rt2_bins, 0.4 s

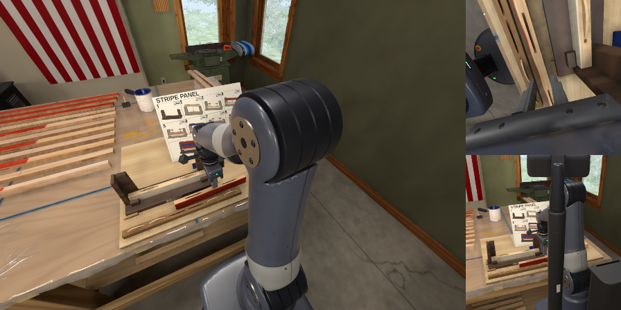R 416 32 90, 0 0 -100, 100 5 0, 28. Base. Camera 16 121 628, 66 -28 -70, -39 -92 0

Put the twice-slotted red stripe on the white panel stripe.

0 128 134 104 127 128 128 177 128 128 128
